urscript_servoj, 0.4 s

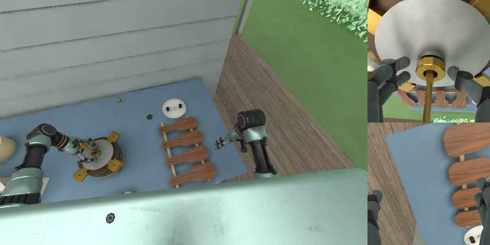R joints -9 10 119 10 -109 -85, 358 -270 247, 0 0 -100, 0 100 0, 126, tips 0 -75 146, 12 74 147, -12 74 147. L joints 10 37 62 59 -89 160, 414 446 169, -7 -40 -91, 100 -2 -6, 52, tips 0 35 145, 12 -34 147, -12 -34 147. Torso joints 932. Base. Camera 119 -5 917, 50 -5 -87, -10 -99 0
servoj([-0.1599, 0.1720, 2.0746, 0.1810, -1.9075, -1.4830]) # right
rq_move(0) # right
set_thumb([0.000, -0.075, 0.146]) # right
set_index([0.012, 0.074, 0.147]) # right
set_middle([-0.012, 0.074, 0.147]) # right
servoj([0.1743, 0.6534, 1.0780, 1.0330, -1.5470, 2.7939]) # left
rq_move(150) # left
set_thumb([0.000, 0.035, 0.145]) # left
set_index([0.012, -0.034, 0.147]) # left
set_middle([-0.012, -0.034, 0.147]) # left
set_torso([0.932])
set_base([0.000, 0.000, 0.0000])

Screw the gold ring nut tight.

servoj([-0.1588, 0.1702, 2.0737, 0.1783, -1.9079, -1.4843]) # right
servoj([0.1456, 0.6683, 1.1008, 1.0783, -1.5165, 2.8566]) # left
set_thumb([0.000, 0.035, 0.146]) # left
